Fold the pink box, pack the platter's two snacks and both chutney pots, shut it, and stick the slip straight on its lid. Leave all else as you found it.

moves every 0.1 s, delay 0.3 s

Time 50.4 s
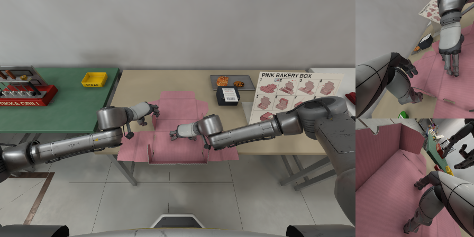C552 R508680353501597525401497513104t509491632i526613635m507612635r489544571e604586314 L467650364512595530430529435050t513482634i525415635m507415635r489457571e371598284 E500552

L501500514500517507500t501488498i500506499m500506499r500499498
Rm500499500 L502502514500516508500t500500501i500501500m500501500r500500501
L502505513500516508500t500501501i500503501m500504501r500500501
L502508512499517507500t499500500i500501500m500501500
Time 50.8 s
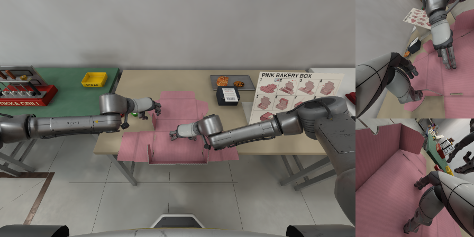C552 R508680353501597525401497513104t509491632i526613635m507614635r489544571e603586314 L467650370508596528413520455042t514478634i525420635m507419635r489457571e372581298 E500552

L501511512499517507500t501487497i500506499m500506498r500500497
L501513512500517508500t500499500i500501500m500501500r500500501
L500513511500515508500t499501501r500500501
L498507507500509506500t500493499i499505500m500505500r500500499
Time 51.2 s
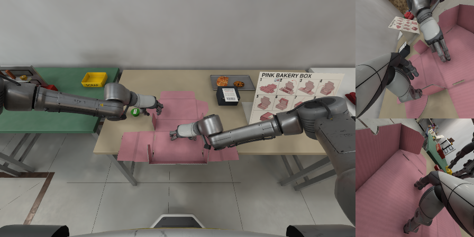C552 R508680353501597524401497513104t509491632i526613635m507613635r489544571e604586314 L468653376504596526402509482033t515473634i525424635m507423635r489456571e381561313 E500552

Ri502492503 Lt500502501i500500501m500500501r500500501
Lt500499500i500501500m500501500r500500501
L499501498t499507501r500500501
hold
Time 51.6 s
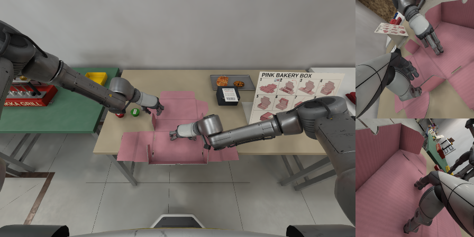C552 R508680353501597524401497514104t509492633i526613635m507613635r489544571e603586314 L467657380500596526400500500023t516467633i525427635m507427635r489456570e402543327 E500552

hold
hold
hold
Ri503494502
